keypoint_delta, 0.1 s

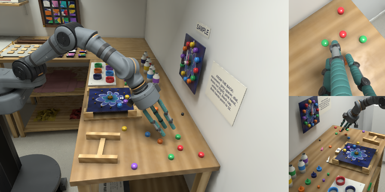R 124 533 623, 57 81 -13, 20 -30 -93, 42. Camera 591, 3 52 85, 100 -6 0

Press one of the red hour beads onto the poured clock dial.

R537508470505496497502496496
